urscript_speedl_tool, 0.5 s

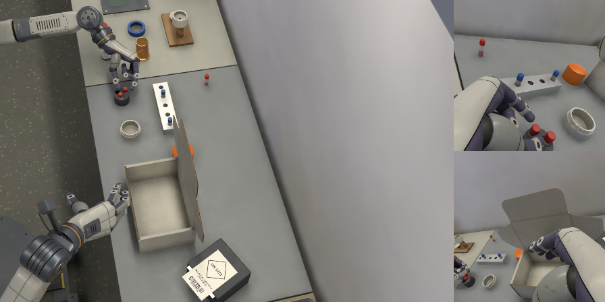R -189 1219 627, -18 53 83, 98 0 21, 96, tips 15 -10 124, 21 99 126, 4 104 126, -12 105 122, -28 103 103. L -177 1451 1103, 3 57 -82, -100 0 -4, 10, tips 15 -29 124, 15 -64 125, 7 -44 68, -10 -40 61, -22 -40 55. Camera 1503, 7 85 52, 100 -8 0

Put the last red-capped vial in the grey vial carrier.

speedl(in_tool([0.000, 0.000, 0.000, 0.00, 0.00, 0.00]), a=5) # right
rq_move(0) # right
set_thumb([0.000, 0.000, 0.000]) # right
set_index([0.000, 0.000, 0.000]) # right
set_middle([0.000, 0.000, 0.000]) # right
set_ring([0.000, 0.000, 0.000]) # right
set_little([0.000, 0.000, 0.000]) # right
speedl(in_tool([0.017, 0.000, -0.012, 0.01, 0.00, 0.00]), a=5) # left
rq_move(229) # left
set_thumb([0.000, 0.000, 0.000]) # left
set_index([0.000, 0.000, 0.000]) # left
set_middle([0.000, 0.000, 0.002]) # left
set_ring([0.000, 0.001, 0.007]) # left
set_little([0.002, 0.001, 0.007]) # left
